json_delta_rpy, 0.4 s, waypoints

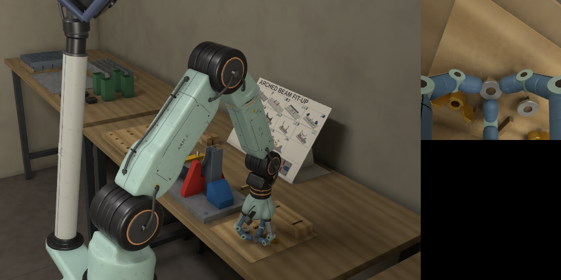R 409 62 871, 0 0 -100, 0 100 0, 22, tips 0 -19 132, 17 10 133, -16 9 132. Base. Camera -413 -840 1706, 53 75 -40, 82 -57 4

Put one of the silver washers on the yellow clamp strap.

{"arm": {"position": {"x": -0.1, "y": 0.0, "z": 17.1}, "grip": 0.12, "thumb": {"thumb_x": 0.0, "thumb_y": 1.3, "thumb_z": -0.6}, "index": {"index_x": -2.6, "index_y": -0.8, "index_z": -1.8}, "middle": {"middle_x": 2.0, "middle_y": -1.0, "middle_z": -1.0}}, "base": {"forward": 0.0, "left": 0.1, "turn_left": 0.0}}
